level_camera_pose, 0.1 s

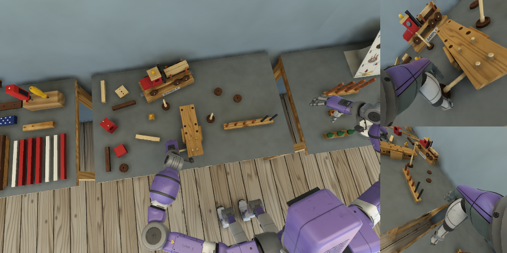R 610 945 310, 0 100 0, -70 0 72, 96, tips 15 -12 123, 21 106 124, 4 106 125, -13 107 122. L -88 1146 155, -3 99 -13, 21 -12 -97, 43, tips 15 -7 124, 15 -86 125, 6 -44 74, -10 -40 66. Base. Camera 1181, 0 97 25, 100 0 0
R653736327500600500430500572096t500500500i500500500m500500500r500500500 L478787289497599487521488403043t500500500i500500500m500500500r500500500 B500500500

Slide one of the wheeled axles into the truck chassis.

L477787288500599488521488403044t500501500
